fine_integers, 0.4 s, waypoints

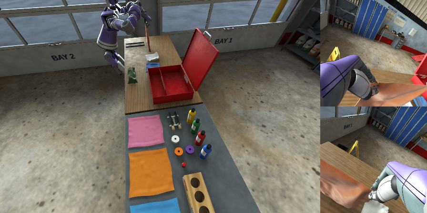R 411 -186 1169, -11 10 -99, 99 -1 -11, 0, tips 14 42 125, 17 51 126, 6 45 63, -11 43 56. L 412 90 1169, -6 -84 -54, -99 0 11, 0, tips 15 -41 123, 18 -54 124, 6 -45 63, -10 -43 55. Base. Camera 262 -1851 1734, 10 64 -76, 98 -18 -2
41091,-18639,116870,-21314,-20957,85,0,1435,4151,12479,1725,5128,12564,639,4512,6260,-1073,4273,5560,41194,8990,116914,16372,-15410,7800,0,1531,-4071,12278,1770,-5425,12409,626,-4464,6278,-1028,-4313,5543,0,0,0

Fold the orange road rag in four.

41067,-18626,117260,-21282,-21040,8,18,1733,6440,11534,2056,2913,11574,642,4487,6276,-1076,4278,5560,41116,8976,117162,16332,-15481,7887,20,1737,-5565,11689,1945,-3903,11718,622,-4465,6317,-1024,-4252,5597,-40,-35,-2
